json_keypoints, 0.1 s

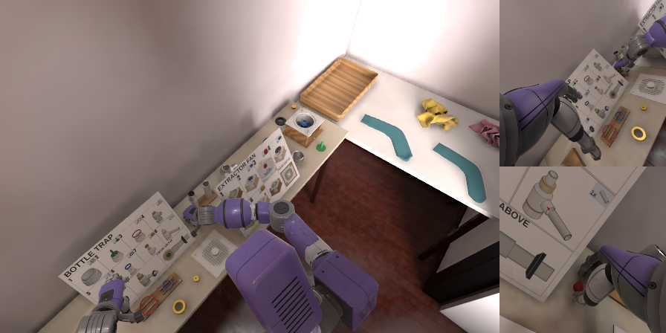R 662 -19 875, 0 0 -100, 98 18 0, 33, tips 15 23 125, 24 71 126, 6 71 125, -10 40 66. L 446 300 1182, 0 0 -100, -96 30 0, 96, tips 15 12 123, 21 -106 124, 4 -106 125, -13 -107 122. Base. Camera 75 121 2097, 44 -36 -82, -65 -76 -2
{"right": {"points": [661.8, -18.8, 995.5, 635.6, -23.5, 875.5, 688.0, -13.8, 875.5], "thumb": [15.2, 22.7, 124.6], "index": [24.1, 71.0, 125.5], "middle": [5.9, 71.1, 125.4], "ring": [-9.8, 40.0, 66.0]}, "left": {"points": [446.1, 300.0, 1301.9, 390.6, 317.5, 1182.0, 501.3, 283.1, 1181.8], "thumb": [15.0, 12.0, 123.1], "index": [21.1, -105.6, 124.2], "middle": [4.0, -106.2, 125.3], "ring": [-12.6, -106.9, 121.5]}, "base": [0.0, 0.0, 0.000]}

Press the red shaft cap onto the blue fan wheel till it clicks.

{"right": {"points": [661.3, -18.8, 992.3, 635.3, -23.3, 872.3, 687.3, -13.7, 872.3], "thumb": [15.0, 23.2, 124.7], "index": [24.0, 71.5, 125.6], "ring": [-9.8, 40.0, 65.8]}, "left": {"points": [446.2, 300.1, 1301.8, 390.6, 317.6, 1181.9, 501.4, 283.2, 1181.6]}, "base": [0.1, -0.2, 0.000]}
